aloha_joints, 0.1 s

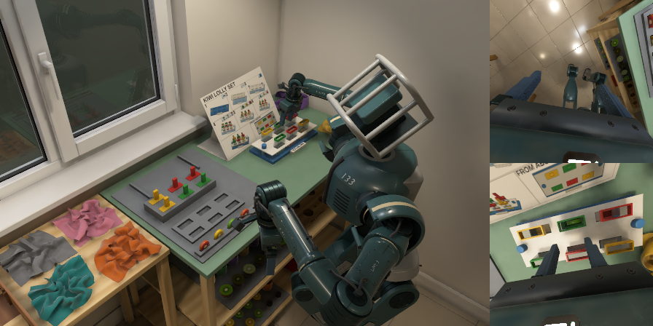R joints 102 126 -92 101 -100 87 21, 173 -668 130, 14 -15 -98, -73 -68 0, 49. L joints 105 54 -81 120 109 -103 69, 362 206 249, 0 0 -100, 0 -100 0, 110. Torso joints 372. Base. Camera 485 976 1136, -6 -80 -60, -100 7 0
[1.834, 0.948, -1.416, 2.096, 1.896, -1.806, 1.200, 1.00, 1.773, 2.208, -1.609, 1.763, -1.737, 1.524, 0.370, 0.44, 0.372, 0.000, 0.000, 0.000]

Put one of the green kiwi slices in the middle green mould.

[1.834, 0.945, -1.417, 2.094, 1.895, -1.806, 1.200, 1.00, 1.764, 2.166, -1.615, 1.703, -1.717, 1.543, 0.353, 0.62, 0.372, 0.000, 0.000, 0.000]
